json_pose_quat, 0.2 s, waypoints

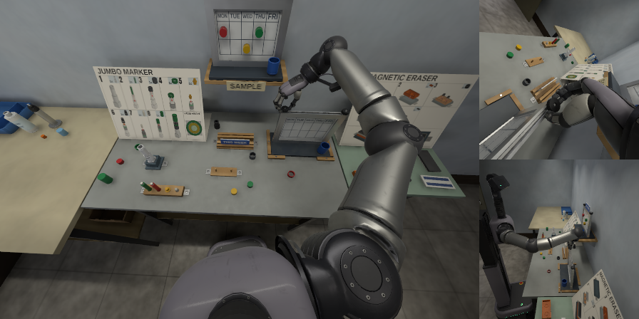R 536 -273 1008, 0 0 -100, 6 100 0, 23, tips 13 21 104, 20 57 106, 6 57 105, -8 34 55. Base. Head -12 59. Camera 118 -17 1410, 50 -10 -86, -20 -98 0
{"arm": {"position": [0.536, -0.273, 1.008], "rotation": [0.000, -0.029, -1.000, 0.002], "gripper": 0.023, "thumb": [0.013, 0.021, 0.104], "index": [0.020, 0.057, 0.106], "middle": [0.006, 0.057, 0.105], "ring": [-0.008, 0.034, 0.055]}, "base": [0.000, 0.000, 0.000], "head": [-0.206, 1.028]}

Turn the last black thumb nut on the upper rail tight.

{"arm": {"position": [0.535, -0.271, 1.008], "rotation": [0.000, 0.089, -0.996, -0.003], "gripper": 0.017, "thumb": [0.012, 0.024, 0.104], "index": [0.020, 0.057, 0.105], "middle": [0.006, 0.053, 0.105]}}
